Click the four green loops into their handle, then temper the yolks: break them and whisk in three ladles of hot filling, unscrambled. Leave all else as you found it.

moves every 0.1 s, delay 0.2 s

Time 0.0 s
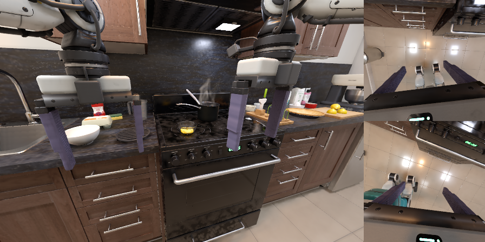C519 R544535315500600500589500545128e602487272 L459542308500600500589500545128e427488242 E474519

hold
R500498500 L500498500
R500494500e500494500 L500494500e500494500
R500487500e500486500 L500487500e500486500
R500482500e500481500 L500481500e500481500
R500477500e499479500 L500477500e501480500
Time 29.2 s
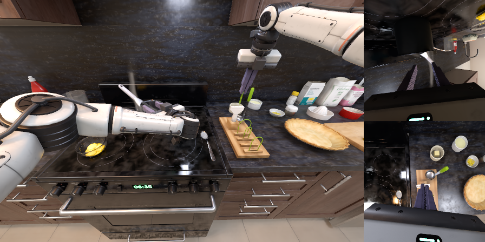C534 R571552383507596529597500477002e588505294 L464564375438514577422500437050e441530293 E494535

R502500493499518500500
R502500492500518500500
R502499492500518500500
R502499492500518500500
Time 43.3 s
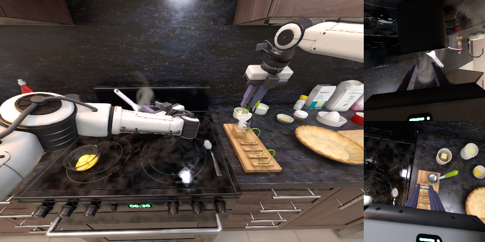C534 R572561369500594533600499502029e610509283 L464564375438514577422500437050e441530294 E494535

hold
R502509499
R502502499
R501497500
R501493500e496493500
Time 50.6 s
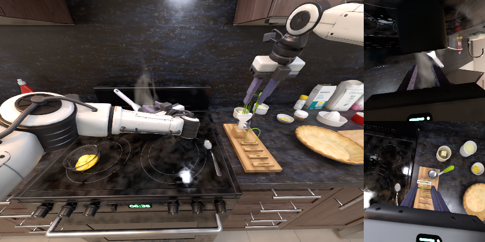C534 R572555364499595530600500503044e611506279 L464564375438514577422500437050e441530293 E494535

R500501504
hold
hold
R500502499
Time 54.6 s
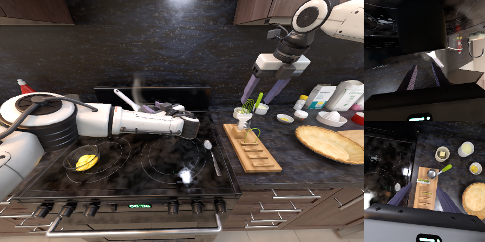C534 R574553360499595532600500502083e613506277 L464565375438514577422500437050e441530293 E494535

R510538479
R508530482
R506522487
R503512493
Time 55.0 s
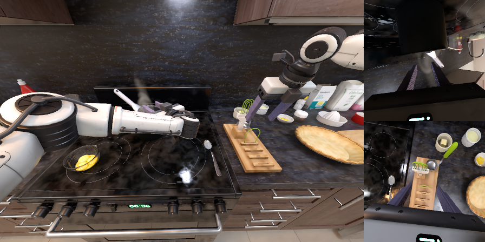C534 R579570350499595532600500503083e624515269 L464565375438514577422500437050e441530293 E494535

R501504498
hold
hold
R501515503499500499500
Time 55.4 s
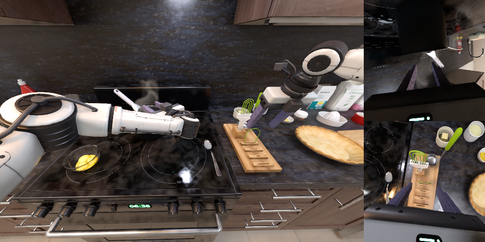C534 R580573348499595531600500503083e626517267 L464565375438514577422500437050e441530293 E494535

R501529507e497503506
R500531508
R500526508500499500500
R500523507
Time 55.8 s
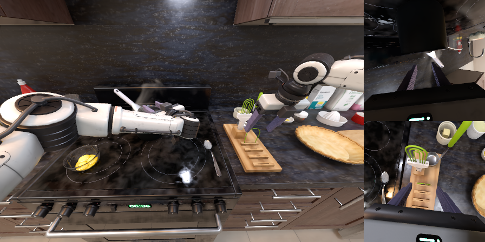C534 R580581350500595530600499503083e625518269 L464564375438514577422500437050e441530293 E494535

R500520506
R500511504
R500503501
hold
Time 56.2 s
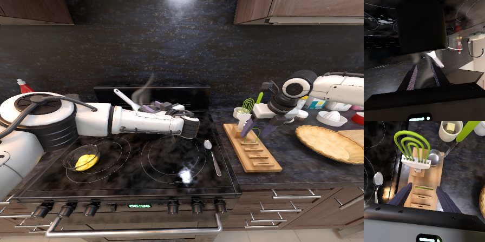C534 R580591353499595530600499504083e624520272 L464564375438514577422500437050e441530293 E494535

R500500500500500500460
R500500500500500500460
R500500500500500500460
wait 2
R500500500500500500460
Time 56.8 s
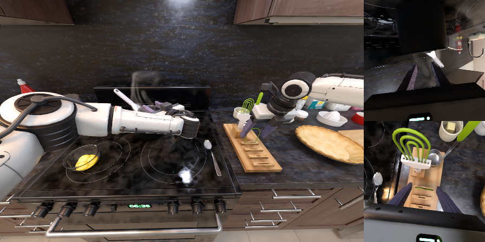C534 R580591353499595530600499504072e624521272 L464564375438514577422500437050e441530293 E494535

R500500500500500500490
R500500500500500500490
R500500500500500500490
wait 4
R499486500500501500500
R499472500501501501500
R500462500e498487497
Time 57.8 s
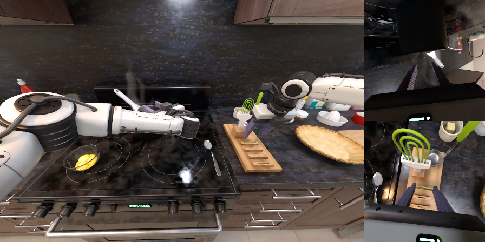C534 R580590353499595530600499504059e624520272 L464564375438514577422500437050e441530293 E494535

R500457500e496484498
R499453500e493483501
R497453502e490482503
R489458511
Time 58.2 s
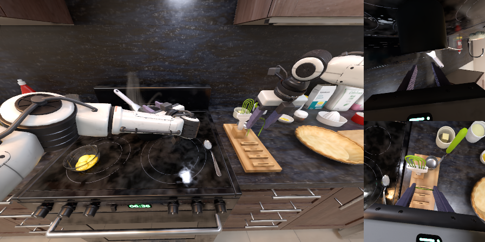C534 R580573353499595531600501503059e623514270 L464565375438514577422500437050e441530293 E494535

R481466519
R482481524
R489494526
R495501524
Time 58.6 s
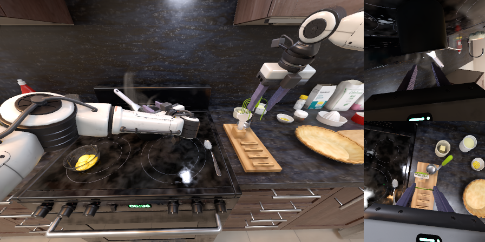C534 R575557357499595531600501503059e616508275 L464564375438514577422500437050e441530293 E494535

R499504521
R500503512
R500501504
hold
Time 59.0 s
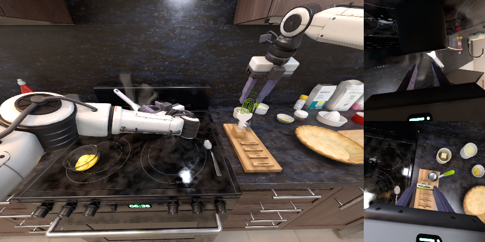C534 R572556368499595530600500503059e608507282 L464564375438514577422500437050e441530293 E494535

hold
R500501499501501499500
R500502498502502499500
R501503498
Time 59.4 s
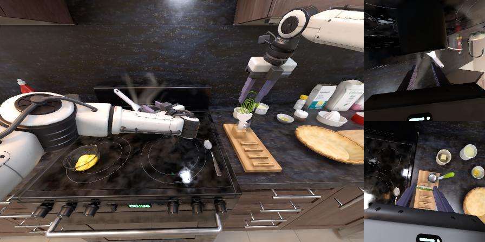C534 R572556369499595531600500503059e608507283 L464564375438514577422500437050e441530293 E494535

R501504499
R500506500e500498499
R500507500
R500508500
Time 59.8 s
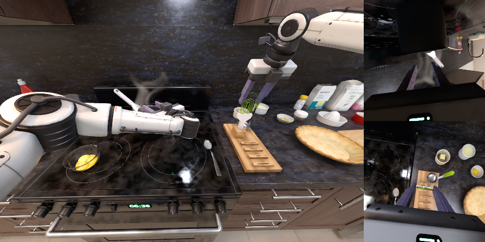C534 R572558368500594533600499501059e609507282 L464564375438514577422500437050e441530293 E494535

R500511500
R500512500
R500511500
R501513500
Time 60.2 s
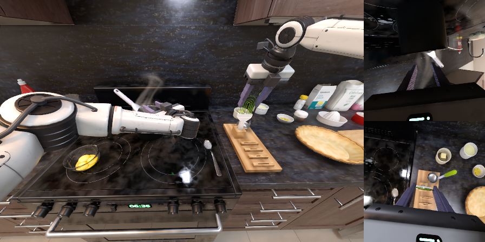C534 R572561368500594533600499501059e609508282 L464564375438514577422500437050e441530293 E494535

R501515500
hold
hold
R502508500
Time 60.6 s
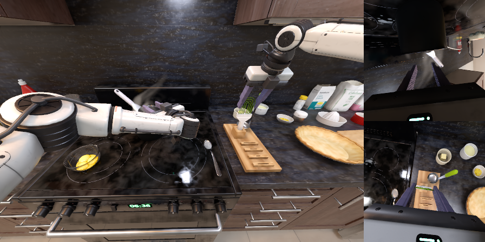C534 R572562369500594535600500501059e610508282 L464564375438514577422500437050e441530294 E494535

R502501500
R502496500
R501492500
R501492499
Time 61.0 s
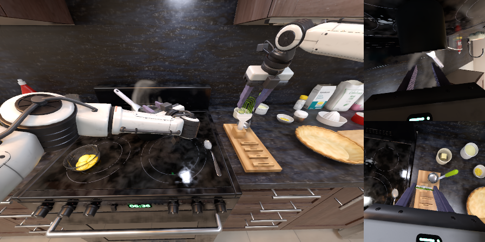C534 R572561368499594533600500501059e610508282 L464565375438514577422500437050e441530293 E494535

hold
R501499500
hold
R500500500
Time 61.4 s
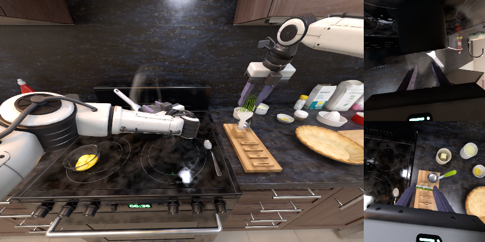C534 R572559368499594533600500501059e610508282 L464564375438514577422500437050e441530293 E494535

R500503500
R501506500500500499524
R501505500
R501502500
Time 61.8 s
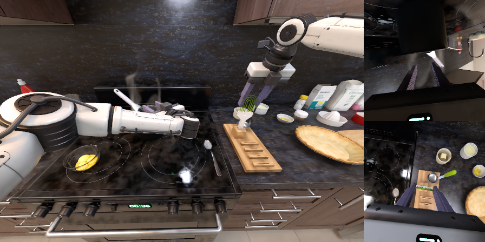C534 R572560368500594533600500501059e610508282 L464564375438514577422500437050e441530293 E494535

hold
hold
hold
R500498500
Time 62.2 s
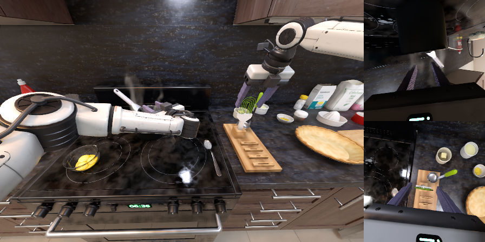C534 R572561368500595533600500501083e610508282 L464564375438514577422500437050e441530293 E494535

R500487496
R499474492e498488494
R500466489e497485493
R502465489501500500468e501488491
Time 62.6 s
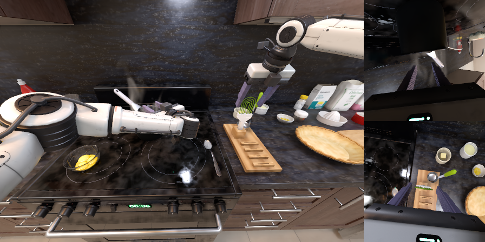C534 R572559367500594533600499501083e610507281 L464564375438514577422500437050e441530293 E494535

R514475495510498502500
R528486501520495505500
R536495505524494506500
R536499509525494505500
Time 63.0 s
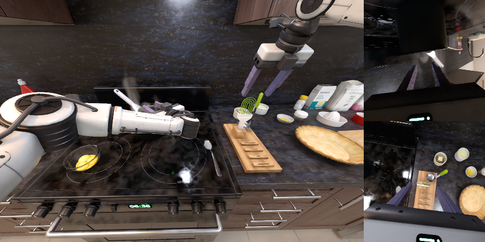C534 R576545364497590543600501504077e619507271 L464565375438514577422500437050e441530293 E494535

R531506512526495503500
R527512514526496502500
R518517515524496500500
R508519514520497499500
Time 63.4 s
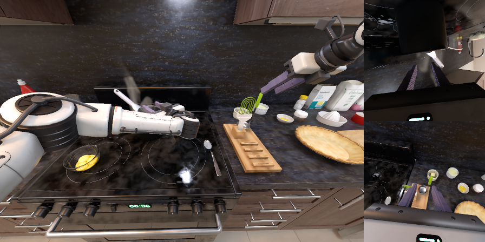C534 R591546368487566574599504513051e634527254 L464565375438514577422500437050e441530293 E494535

R501512508512498499500
R499504502
hold
hold
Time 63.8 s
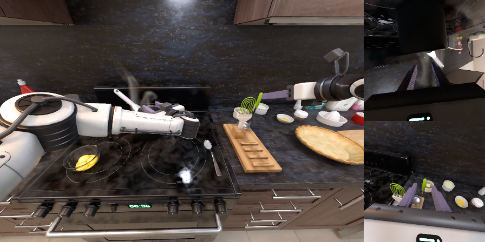C534 R594552373484547587598500518051e637534248 L464565375438514577422500437050e441530293 E494535

R498507513
R496513525
R495515527e492486521
R496514523
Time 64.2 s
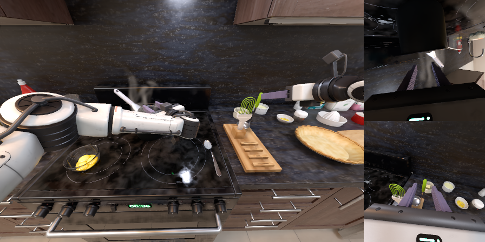C534 R593554377484547587598500518051e635532252 L464565375438514577422500437050e441530294 E494535

R497510520
R498510517
R499506510
hold
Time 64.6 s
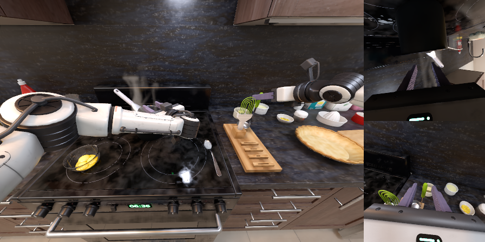C534 R592559387484547587598500518051e632528260 L464564375438514577422500437050e441530293 E494535

hold
R500500500500500500460
R500500500500500500460
R500500500500500500460
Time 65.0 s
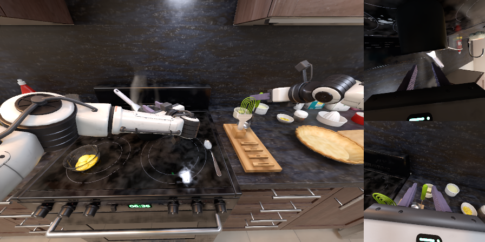C534 R592560388484547587598500518051e632528261 L464564375438514577422500437050e441530293 E494535

hold
R500500500500500500471
hold
hold
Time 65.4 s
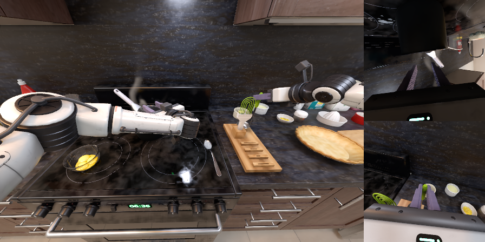C534 R592560388484547587598500518014e632528261 L464564375438514577422500437050e441530293 E494535

hold
hold
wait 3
R500486500
R500471500
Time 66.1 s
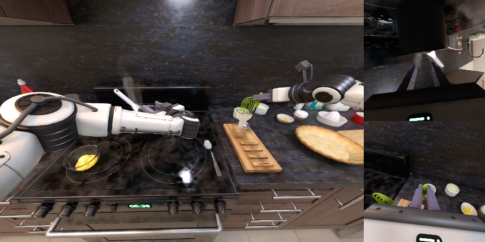C534 R592560388484547587598500518014e632528261 L464565375438514577422500437050e441530293 E494535

R499463500
R495464500500500501500
R479473501500499501500e493486508
R461482501500497500500e490483512
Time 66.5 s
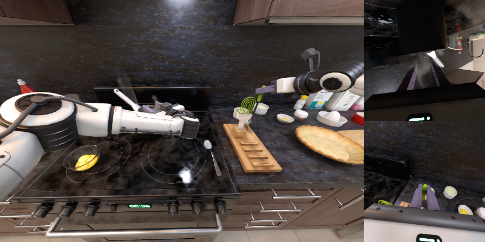C534 R591548388484548586598500518014e631524261 L464564375438514577422500437050e441530293 E494535

R451487499501496500500e488483514
R449489496501496500500e488486514
R448491492500495500500e488489514
R448492488499495500500e488488512
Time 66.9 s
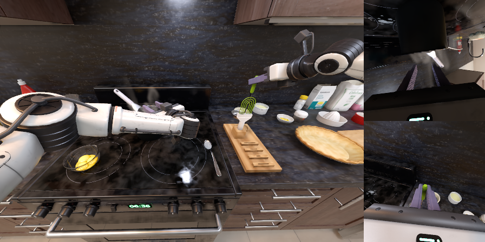C534 R577541388481547586598500522014e627519265 L464565375438514577422500437050e441530293 E494535

R449492485500494500500e488487510
R450491482500493500500e489488509
R451492479500492501500e489489508
R453493477500492501500
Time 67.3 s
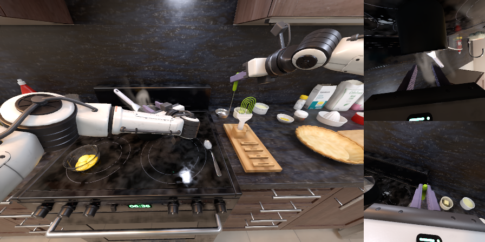C534 R554537383475548584596500529014e622513271 L464565375438514577422500437050e441530293 E494535

R460493478500492500500
R469493481500493500500
R482495488
hold
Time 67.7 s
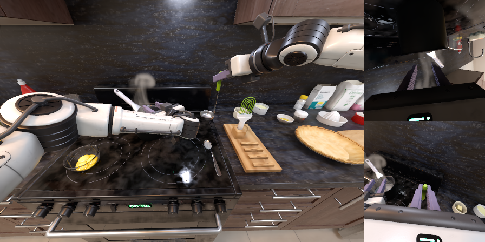C534 R532533372464548580591500541014e617508274 L464565375438514577422500437050e441530293 E494535

hold
hold
hold
hold
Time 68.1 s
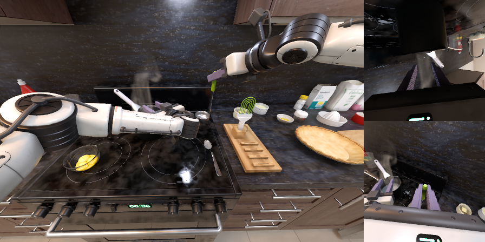C534 R529532370462547580590501543014e617508274 L464565375438514577422500437050e441530293 E494535

B498500493
B496500482
B494500469
R502500499 L502499499 B492500457
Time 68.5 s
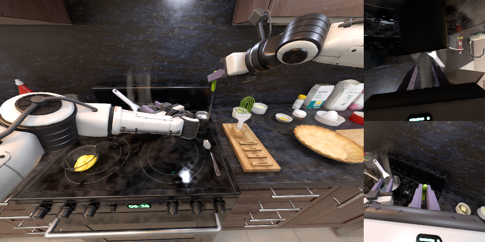C534 R529533370462547580590501543014e617508274 L464565375438514577422500437050e441530293 E494535

L502500500 B490501447
L502500500 B488501439
R500499499 B487501432
R501499499 B486501428
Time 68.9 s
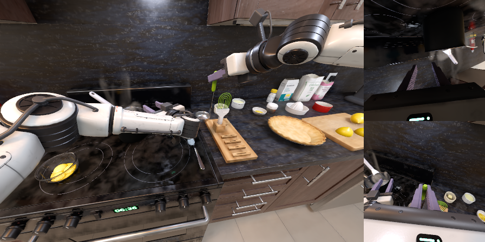C534 R530533370462547580590501543014e615508277 L464565375438514577422500437050e439530292 E494535

B486501426
B486501426
L500500500 B487501429
B488501434
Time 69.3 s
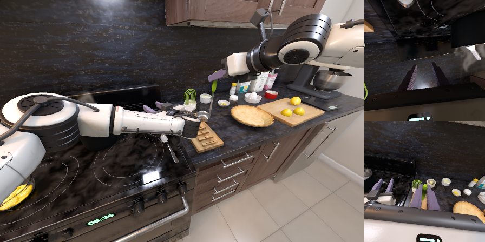C534 R530533370462547580590501543014e615508278 L464565375438514577422500437050e439530292 E494535

L500500500 B489500441
B490500450
R499500500 L499500500 B492500460
B495500472
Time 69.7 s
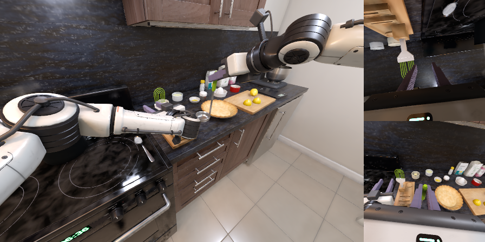C534 R530533370462547580590501543014e617508274 L464565375438514577422500437050e442530293 E494535

R498500501 L498500500 B498500485
R498500502 L498500500
R498500501
L499500500
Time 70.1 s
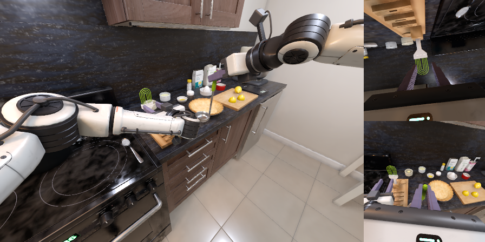C534 R529533370462547580590501543014e617508274 L464565375438514577422500437050e441530293 E494535

hold
hold
hold
L497512506500501500500
L494524512500502499500
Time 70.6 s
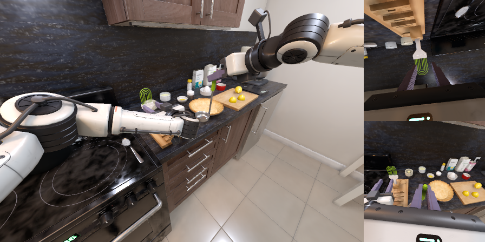C534 R529533370462547580590501543014e616508274 L464565375438514577422500437050e441530293 E494535

L494531516
L496532517500499500500
L499527514500498501500
L501519510
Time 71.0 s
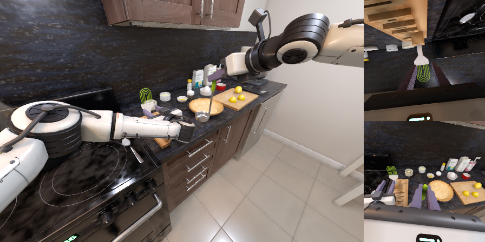C534 R529533370462547580590501543014e617508274 L461575381439514578421501438050e443539294 E494535

L501510505
hold
hold
hold
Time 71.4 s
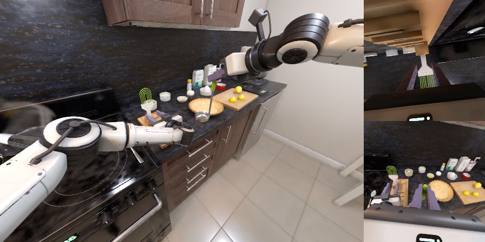C534 R529533370462547580590501543014e617508274 L461582384438514577422500437050e446543294 E494535

L493506509
L487512518500499500500
L485512521
L486507519
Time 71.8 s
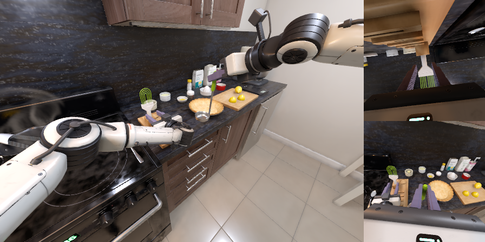C534 R529533370462547580590501543014e616508275 L459584387437514577423500437050e447546294 E494535

L487505516
L489504514
L494502509
hold
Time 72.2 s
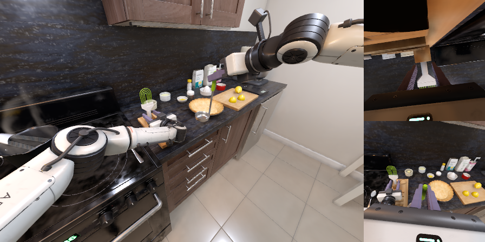C534 R529533370462547580590501543014e617508275 L453587395437514576423500436050e448549293 E494535

hold
L499499500500500500460
L499500500500500500460
L500500500500500500460
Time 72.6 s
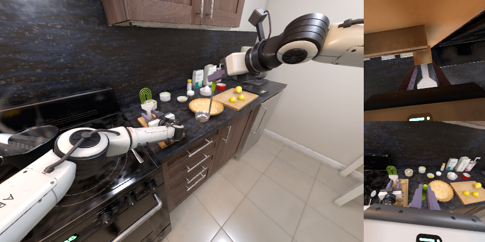C534 R529533370462547580590501543014e617508275 L452588397437514576423500436050e448549293 E494535

hold
L500500500500500500471
hold
hold
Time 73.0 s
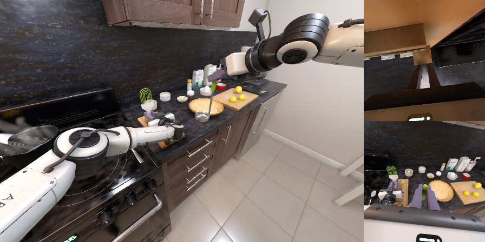C534 R529533370462547580590501543014e617508274 L452587397437514576423500436019e448549293 E494535

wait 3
L501487500
L501474500
L500467499e491476502
L499467498e489474502
L491470492
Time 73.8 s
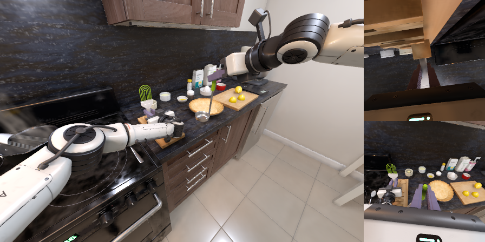C534 R529533370462547580590501543014e617508274 L452582397437514576423500436019e446546293 E494535

L481475485500500500500
L471478479
L466479475
L465479473
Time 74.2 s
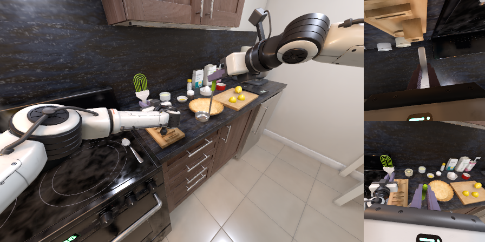C534 R529532370462547580590501543014e616508274 L448569393438514577422500437019e437534294 E494535

L465479473
L465480474e463478483
L465481474
L469483477
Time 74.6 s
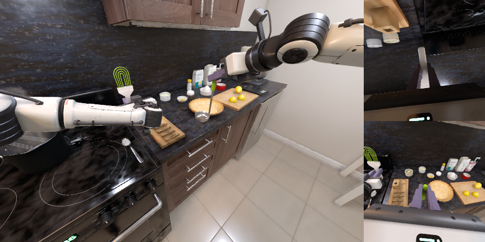C534 R529532370462547580590501543014e617508274 L433560381438514577422500438019e417525288 E494535

L476487482
L487493490
L495498497
L499500500
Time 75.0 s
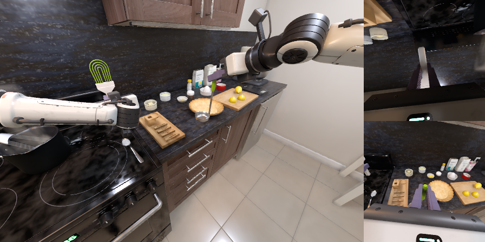C534 R529532370462547580590501543014e617508275 L420552371438514577422500437019e402518280 E494535

hold
B500500501
B500500506
B500500516
